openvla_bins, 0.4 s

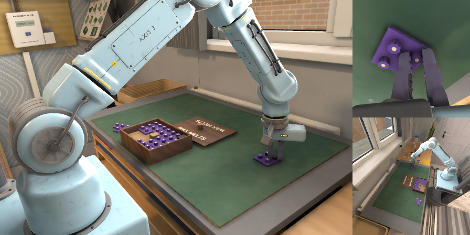R 272 103 784, 8 93 37, 96 4 -29, 13. Base. Camera 431, -8 -93 -37

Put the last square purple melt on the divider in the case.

123 119 126 128 128 128 33 128 128 128
